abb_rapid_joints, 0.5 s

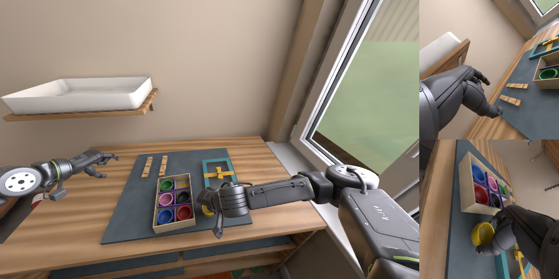R joints 73 41 -96 131 34 -67 46, 416 -41 43, 17 -14 -97, 65 76 0, 32, tips 12 8 105, 13 67 105, 5 37 59, -8 34 52, -18 33 48. L joints 108 84 -115 113 104 -18 -19, 533 296 183, 41 -24 -88, -71 53 -47, 37, tips 13 -6 105, 13 -72 106, 5 -37 62, -8 -34 56, -18 -33 50. Torso joints 606. Base. Camera 140 -10 553, 81 -11 -58, -13 -99 0
T_ROB_R: MoveAbsJ [72.9,40.8,-95.6,130.8,33.6,-67.3,45.8], vmax, fine, tool0;
T_ROB_R: g_MoveTo 31.7;
T_ROB_R: Set_thumb [12.4,7.8,104.7];
T_ROB_R: Set_index [12.9,67.4,105.2];
T_ROB_R: Set_middle [5.1,36.9,59.0];
T_ROB_R: Set_ring [-7.9,34.0,52.4];
T_ROB_R: Set_little [-17.6,33.0,48.0];
T_ROB_L: MoveAbsJ [107.9,83.7,-115.1,113.0,104.0,-17.8,-19.5], vmax, fine, tool0;
T_ROB_L: g_MoveTo 36.5;
T_ROB_L: Set_thumb [12.6,-5.5,104.6];
T_ROB_L: Set_index [12.8,-72.4,105.6];
T_ROB_L: Set_middle [5.1,-37.0,62.0];
T_ROB_L: Set_ring [-8.3,-33.5,55.6];
T_ROB_L: Set_little [-17.8,-32.8,49.8];
Set_torso [606.0];
Set_base [0.0,0.0,0.0];

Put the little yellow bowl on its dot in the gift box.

T_ROB_R: MoveAbsJ [77.9,41.1,-91.7,133.4,41.5,-70.7,44.8], vmax, fine, tool0;
T_ROB_R: g_MoveTo 16.7;
T_ROB_R: Set_thumb [13.7,24.6,102.7];
T_ROB_R: Set_index [13.7,51.8,103.2];
T_ROB_R: Set_middle [5.1,36.9,54.5];
T_ROB_R: Set_ring [-8.9,33.9,48.7];
T_ROB_R: Set_little [-17.1,33.0,44.2];
T_ROB_L: g_MoveTo 36.3;
T_ROB_L: Set_thumb [12.7,-5.6,103.7];
T_ROB_L: Set_index [12.7,-71.9,105.5];
T_ROB_L: Set_middle [5.2,-37.0,62.1];
T_ROB_L: Set_ring [-8.4,-33.7,55.2];
T_ROB_L: Set_little [-18.4,-33.6,49.3];
